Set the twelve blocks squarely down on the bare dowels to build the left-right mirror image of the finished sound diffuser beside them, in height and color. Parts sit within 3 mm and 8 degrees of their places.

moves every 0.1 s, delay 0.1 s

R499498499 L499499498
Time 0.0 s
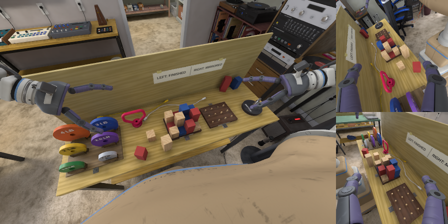C556 R581583330415549517519499598126t500426646i500574647e638529259 L449577307579560514494530405126t500575646i500426647e371541246 E480556

hold
L499499499502501500500
L499499500505503501500
L498499500508504503500
L497498500511506504500
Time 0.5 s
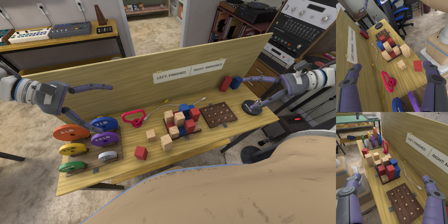C556 R581583330415549517519499598126t500426646i500574647e638529260 L448577307578560514490535407126t500575646i500426647e371541246 E480556

L496498500513508505500
L495499500516510506500
L495499501519512507500
L494498502521514508500
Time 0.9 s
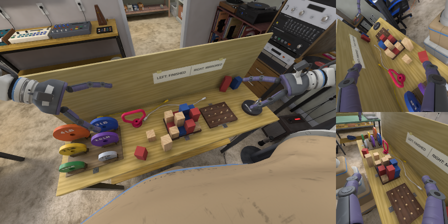C556 R581583330415549517519499598126t500426646i500574647e638529260 L447577308576563517478550416126t500575646i500426647e370540245 E480556

L493498502523516509500
L493498502525517510500
L493497502527519512500
L492496503528521514500
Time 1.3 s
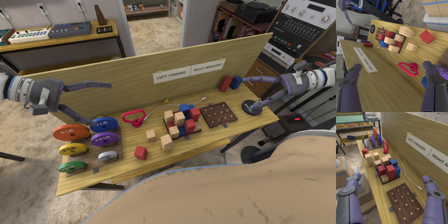C556 R581583330415549517519499598126t500426646i500574647e638529260 L444577310571566523449571451126t500575646i500426647e369537244 E480556

R500499498 L491497503529522515500e497487496
L490497503531524516500
L489496503532526518500
L489495504532526519500
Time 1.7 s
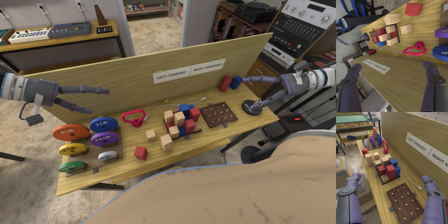C556 R581583330415549517519499598126t500426646i500574647e638529259 L440576312565570530425566507126t500575646i500426647e368532242 E480556

L490495503532527520500
L489494503532529522500
L489494503532530523500e499488494
L489493503532530524500e498488492
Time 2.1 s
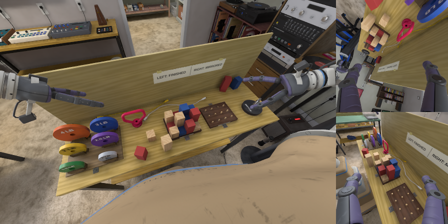C556 R581583330415549517519499598126t500426646i500574647e638529259 L436574314558572538424531557126t500575646i500426647e368529240 E480556

L488493503531530526500e498491493
L488493503530530527500e498492493
L488492503529530527500e499491493
L488492502528531528500e499492493
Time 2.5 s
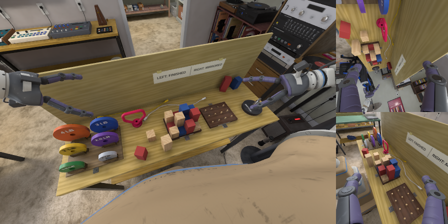C556 R581583330415549517519499598126t500426646i500574647e638529260 L431572316550572548458472586126t500575646i500426647e367525236 E480556

L489492502527530529500e499492493
L489491501526528529500e499493492
L489491501525528529500e499494492
L490491501523527529500e499494493
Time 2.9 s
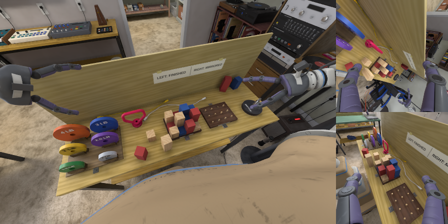C556 R581583330415549517519499598126t500426646i500574647e638529260 L425568318542570558525430567126t500575646i500426647e366521232 E480556

L491492501521525528500e500494494
L490492500520524528500e500494493
L491491500518523527500e499495493
L492491499516521525500e499497494
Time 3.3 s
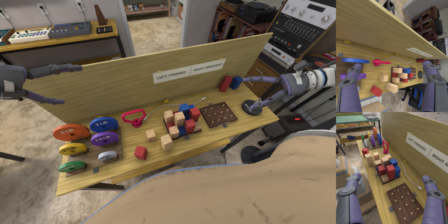C556 R581583330415549517519499598126t500426646i500574647e638529260 L421565320536568565573437526126t500575646i500426647e366519229 E480556

L492493499515519524500e499498494
L493493500514517522500e500496495
L494494499512515521500e500496495
L495494499510514519500e500497496
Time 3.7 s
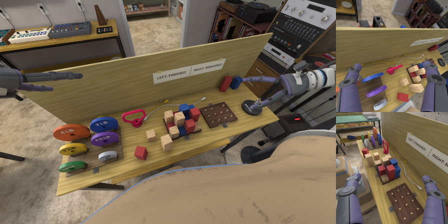C556 R581583330415549517519499598126t500426646i500574647e638529260 L418562320532565569592461495126t500575646i500426647e365517226 E480556

L495494499509512516500e500499497
L496494499508510514500e500498497
L497496498506508512500
L497497498505506509500
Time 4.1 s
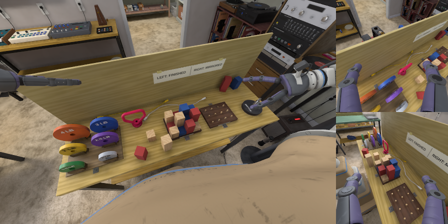C556 R581583330415549517519499598126t500426646i500574647e638529260 L416560320528562573595490472126t500575646i500426647e365516224 E480556

L498497499504505507500
L498498499502503504500
hold
L499499498500500500500
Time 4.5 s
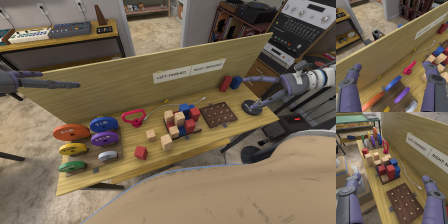C556 R581583330415549517519499598126t500426646i500574647e638529260 L416559321527562574594500466126t500575646i500426647e365516224 E480556

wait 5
L499498497
hold
hold
hold
